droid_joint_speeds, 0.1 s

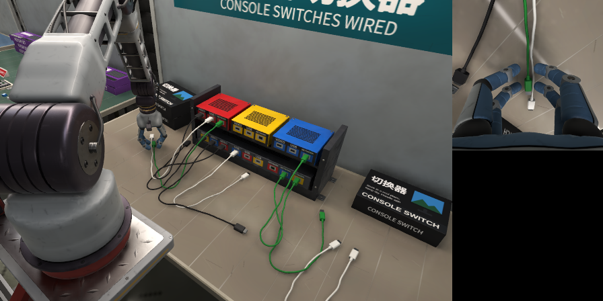R joints -39 64 89 0 27 -101, 654 378 828, 0 0 -100, -75 66 0, 21, tips 19 -19 146, 18 18 146, -18 19 147, -18 -19 147. Torso joints 564. Base. Camera 66 -386 1481, 66 46 -59, 58 -81 2

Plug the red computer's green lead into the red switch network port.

[0.07, 0.04, -0.05, 0.00, 0.01, -0.03, 0.83, 0.000, 0.000, 0.000, 0.000, 0.000, 0.000, 0.000, 0.000, 0.000, 0.000, 0.000, 0.000, 0.000, 0.000, 0.000, 0.00]
